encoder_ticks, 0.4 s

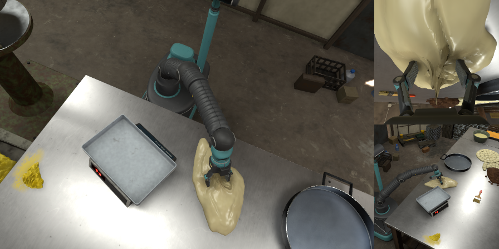R joints -39 36 43 0 77 1, 637 463 42, 31 25 -92, -61 79 1, 73. Torso joints 155. Camera 952 331 1014, -45 -7 -89, -38 92 12
1608,2460,2543,2048,2927,2058,73,155

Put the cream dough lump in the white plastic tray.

1606,2464,2541,2042,2929,2059,59,155
